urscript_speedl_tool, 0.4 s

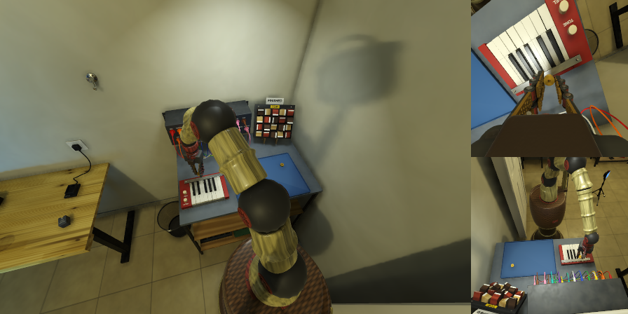R -214 844 593, 1 100 0, -98 1 19, 24. Base. Camera 960, 0 76 64, 100 0 0

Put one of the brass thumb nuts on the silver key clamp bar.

speedl(in_tool([0.064, 0.166, 0.043, -0.01, 0.01, -0.70]), a=5)
rq_move(219)
set_base([0.000, 0.000, 0.000])
